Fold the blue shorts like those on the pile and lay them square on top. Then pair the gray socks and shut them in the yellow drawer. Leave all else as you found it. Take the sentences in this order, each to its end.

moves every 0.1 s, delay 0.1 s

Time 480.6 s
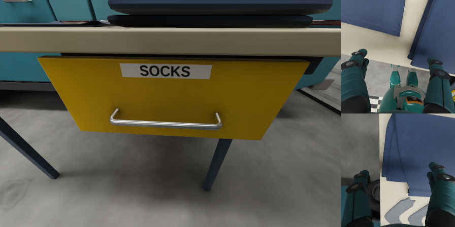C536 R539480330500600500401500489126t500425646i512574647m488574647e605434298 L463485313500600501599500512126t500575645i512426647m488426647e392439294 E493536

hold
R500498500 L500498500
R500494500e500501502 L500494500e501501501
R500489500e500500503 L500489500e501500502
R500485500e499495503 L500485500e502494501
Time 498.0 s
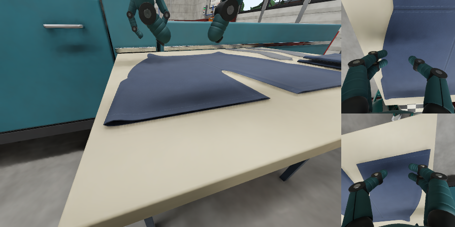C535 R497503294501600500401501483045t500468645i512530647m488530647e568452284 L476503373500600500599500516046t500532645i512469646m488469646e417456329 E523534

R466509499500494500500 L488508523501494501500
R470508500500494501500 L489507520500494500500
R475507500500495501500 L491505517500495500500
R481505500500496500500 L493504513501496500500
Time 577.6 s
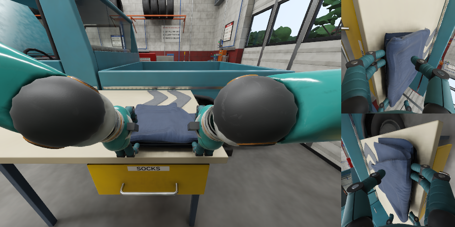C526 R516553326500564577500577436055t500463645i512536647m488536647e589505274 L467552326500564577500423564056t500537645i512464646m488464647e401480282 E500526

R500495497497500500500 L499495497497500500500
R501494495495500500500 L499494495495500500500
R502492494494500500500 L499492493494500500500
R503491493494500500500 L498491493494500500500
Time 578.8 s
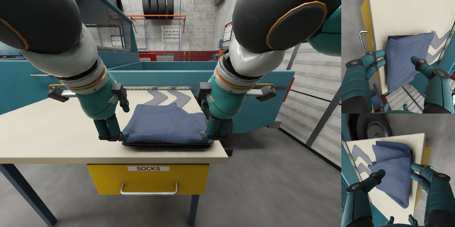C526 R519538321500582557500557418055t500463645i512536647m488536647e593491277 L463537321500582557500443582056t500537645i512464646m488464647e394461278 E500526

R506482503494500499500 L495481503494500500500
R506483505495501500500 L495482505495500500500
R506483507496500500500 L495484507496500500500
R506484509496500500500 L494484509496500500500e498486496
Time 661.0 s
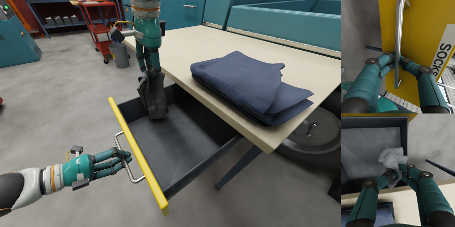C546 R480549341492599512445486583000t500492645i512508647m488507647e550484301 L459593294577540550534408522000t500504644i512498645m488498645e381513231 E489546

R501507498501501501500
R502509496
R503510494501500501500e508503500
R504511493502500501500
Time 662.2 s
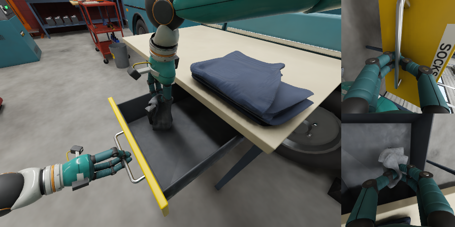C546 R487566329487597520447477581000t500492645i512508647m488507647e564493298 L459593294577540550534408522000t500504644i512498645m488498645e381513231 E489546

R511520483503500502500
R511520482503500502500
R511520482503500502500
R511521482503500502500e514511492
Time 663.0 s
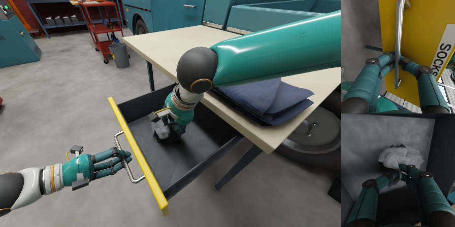C546 R497583315482594528448467579000t500492644i512508647m488507647e577504291 L459593294577540550534408522000t500504644i512498645m488498645e381513231 E489546

R508516488502500501500
R506515489502501501500
R506514489502500501500
R506513490502500502500
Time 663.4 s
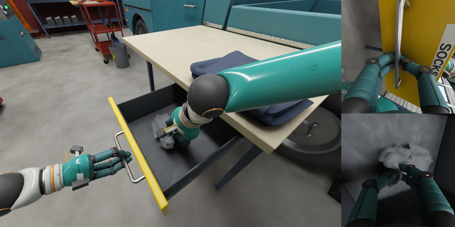C546 R500591309480593531449463578000t500492644i512508647m488507647e581510285 L459593294577540550534408522000t500504644i512498645m488498645e381513231 E489546

R506512491502500502500
R505511491502500501500
R504510492502500501500
R502506495
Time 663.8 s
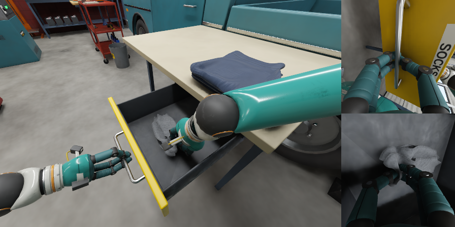C546 R503596305478592534450460577000t500492644i512508647m488507647e584514281 L459593294577540550534408522000t500504644i512498645m488498645e381513231 E489546

hold
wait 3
R500500501t500528483i500476487m500477487
Rt500517490i500486492m500487492
R500500501t500495498i500506498m500507498
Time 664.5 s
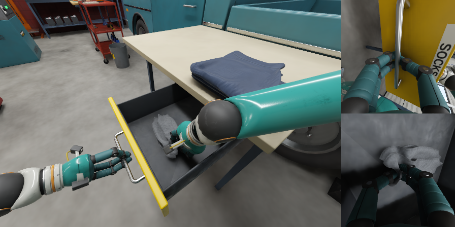C546 R503597305478591534450460577000t500492644i512508647m488507647e585514281 L459593294577540550534408522000t500504644i512498645m488498645e381513231 E489546

Rt500479501i500520500m500521500
Rt500475501i500522500m500523500
R499500500500500499500t500479502i500519501m500520501
R499500500499500499500t500491500i500508500m500509500
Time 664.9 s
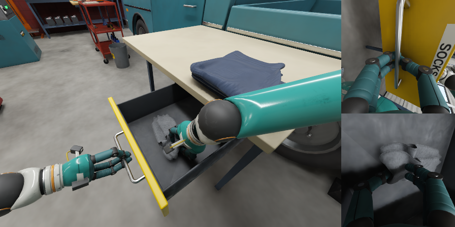C546 R503597306478592534450460577041t500470645i512528647m488528646e584514281 L459593294577540550534408522000t500504644i512498645m488498645e381513231 E489546

R499499499499500499500t500499500m500502500
R500499499499500499500
R500499499499500499500t500504500i500497500m500497500e498496504
R500498500499500499500t500509498i500492498m500493499
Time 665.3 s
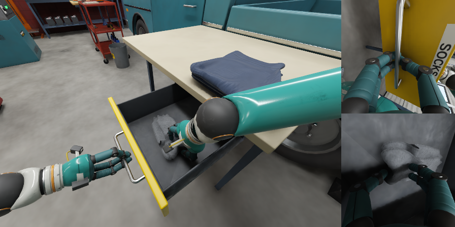C546 R503596305479592532449462577044t500469645i512530647m488530646e584513282 L459593294577540550534408522000t500504644i512498645m488498645e381513231 E489546

R500498500499500499500t500512497i500489498m500490498
R500498499499500499500t500508498i500493499m500493499
R499498499499500499500t500503500
R499496499498500499500i500499501m500499501
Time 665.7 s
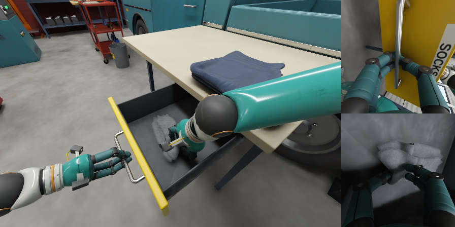C546 R503596305481593531449464578025t500479643i512521645m488522645e583512283 L459593294577540550534408522000t500504644i512498645m488498645e381513231 E489546

R500493499497500498500t500490503i500509502m500508502
R501490499496500498500t500490502i500509501
R501487499496500498500
R501483499497500498500
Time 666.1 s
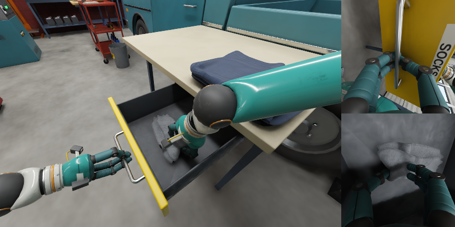C546 R503592305483595526448469579039t500471645i512528647m488528647e583510285 L459593294577540550534408522000t500504644i512498645m488498645e381513231 E489546

R501481499497500497500
R500479499497500497500
R500478499497500498500
R500475500496499497500
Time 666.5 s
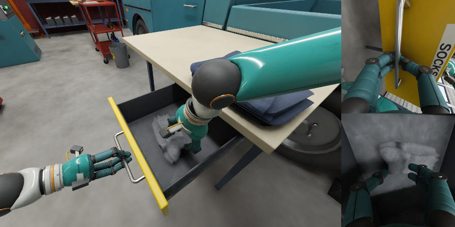C546 R504582304486597521447475581043t500469645i512530646m488529647e583504289 L459593294577540550534408522000t500504644i512498645m488498645e381513231 E489546

R500473500496498497500e497480511
R499468501497497497500
R499464501497497497500
R498462502496497497500
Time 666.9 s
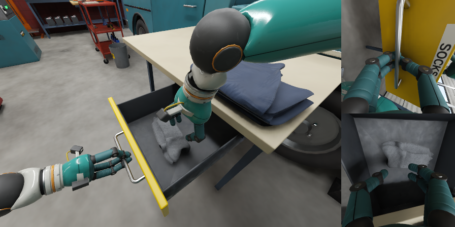C546 R504571305489598517443480580043t500469645i512530646m488529647e583498292 L459593294577540550534408522000t500504644i512498645m488498645e381513231 E489546

R498461502496497497500
R498461501496497496500
R498463501496497496500
R498466502497494497500
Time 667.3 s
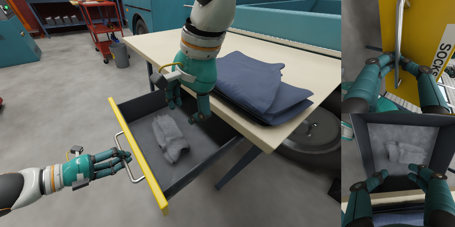C546 R503554305494599510439488578043t500469645i512530646m488529647e581488296 L459593294577540550534408522000t500504644i512498645m488498645e381513231 E489546

R498468502498490498500
R497469501498489497500
R497469501497489497500e493478506
R496470501497489497500e494478505
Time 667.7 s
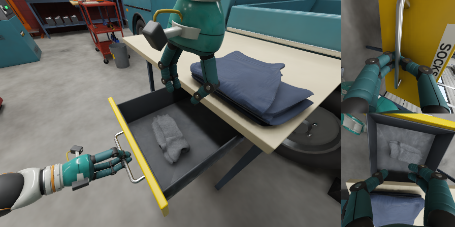C546 R502538306497600505427494568043t500469645i512530646m488529647e579477300 L459593294577540550534408522000t500504644i512498645m488498645e381513231 E489546

R496471502497489498500
R496472502498488498500
R496474501498489497500
R497484500499493498500
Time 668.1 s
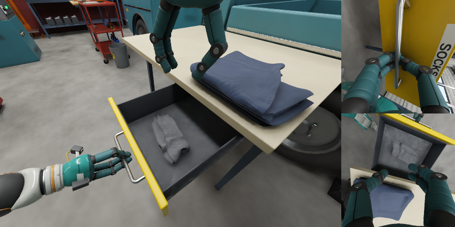C546 R501527307499600502417498556043t500469645i512530646m488529647e576471301 L459593294577540550534408522000t500504644i512498645m488498645e381513231 E489546

R499495500
hold
hold
L496500499
L498500500
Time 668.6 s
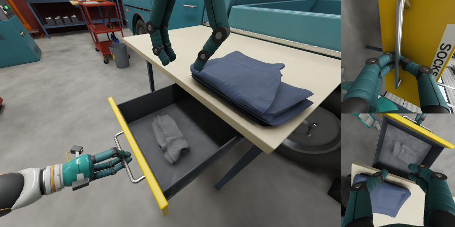C546 R501525307500600501415500552043t500469645i512530646m488529647e575469301 L459593294577540550534408522000t500504644i512498645m488498645e381513231 E489546

L501500502
L504500504t500478486i500519489m500519489
L508499507t500476484m500519489
L512499509
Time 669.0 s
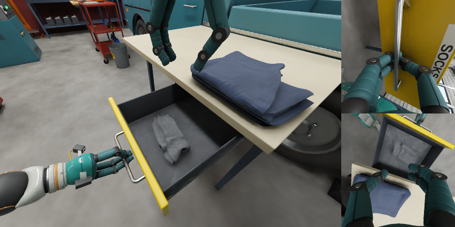C546 R501525307500600501415500552043t500469645i512530646m488529647e575469302 L461593296576541550534409522000t500502643i512500644m488500644e383513232 E489546

L516499511
L524499516
L528499518
L529498519
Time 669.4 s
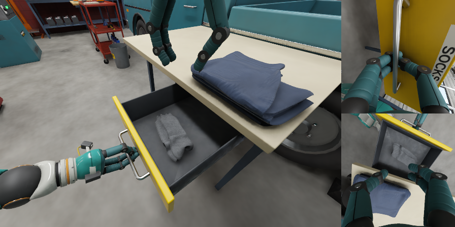C546 R501525307500600501415500552043t500469645i512530646m488529647e575469302 L466594299576541550534409522000t500501642i512501643m488501644e386515235 E489546

L530498520
L531498520t500481487i500515492m500516492
L531498521t500487491i500510495m500511495
L532498521t500492495i500505498m500506498
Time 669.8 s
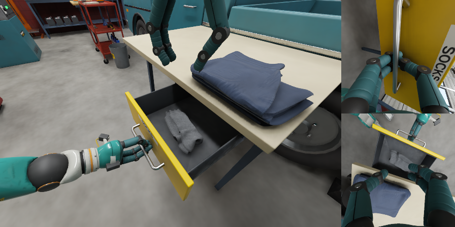C546 R501525307500600501415500552043t500469645i512530646m488529647e575469302 L477594307576541550534409522000t500500642i512501643m488501644e395519241 E489546

L531499521t500498498i500501500m500501500
L531499520t500504501i500496502m500496502
L531499519t500494496i500504498m500504498e526507513
L530499519t500483490i500513493m500514493e526507513
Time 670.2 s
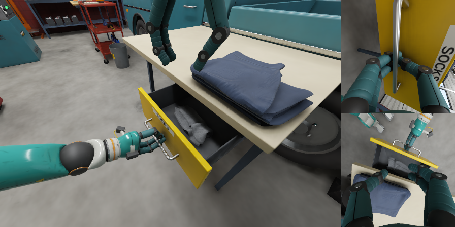C546 R501525307500600501415500552043t500469645i512530646m488529647e575469302 L488594314576541550534409522000t500503642i512498645m488499645e404521247 E489546

L529498518t500477485i500519489m500519489e527504514
L529497518i500518490m500518490e527502514
L527497517
L525497515t500480486
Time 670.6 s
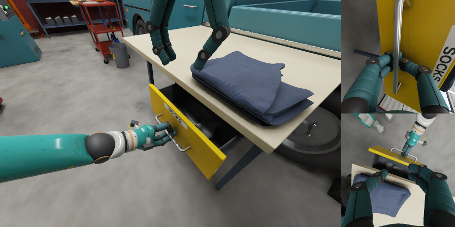C546 R501524307500600501415500552043t500469645i512530646m488529647e575469302 L498594320576541550535409523000t500499641i512500644m488500644e414522252 E489546

L522496513i500518490m500518490
L521496512
L519496512
L518496511t500485490i500514493m500514493
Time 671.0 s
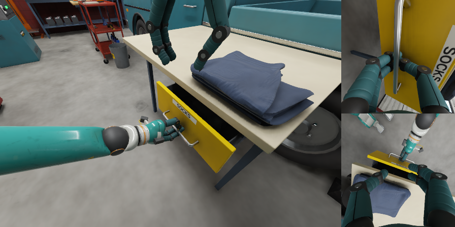C546 R501524307500600501415500552043t500469645i512530646m488529647e575468302 L504594325576541550535409523000t500499641i512500644m488500644e421521255 E489546

L516496509t500491494i500509496m500509496
L514497508t500496498i500504499m500504499
L512497507t500502501i500499501m500500501
L511497506t500505502i500496502m500496502
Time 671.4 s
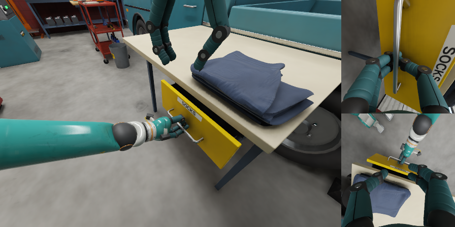C546 R501524307500600501415500552043t500469645i512530646m488529647e575468302 L508594327576541550534409522000t500501642i512499644m488499644e426521257 E489546

L509498505t500505501
L508499504t500494497i500505498m500505498
L507499503t500484490i500514493m500514493
Lt500478485i500519489m500519489
